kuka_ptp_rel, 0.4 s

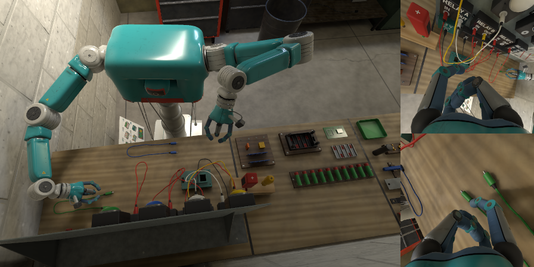R joints 67 50 -64 55 -60 78 -84, 570 -262 909, -7 60 -80, 7 -80 -60, 0, tips 0 22 80, 15 0 123, 0 -8 98, -15 0 123. L joints 126 90 -93 129 -82 66 50, 424 249 1193, 58 -17 -80, 76 -24 60, 0, tips 0 -22 80, 15 0 123, 0 8 98, -15 0 123. Torso joints 443. Base. Camera 712 187 1860, -42 1 -91, 0 100 1

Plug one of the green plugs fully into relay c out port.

R: PTP_REL {A1 -0.63, A2 -1.14, A3 -0.38, A4 -0.69, A5 -0.54, A6 -0.75, A7 -0.77}
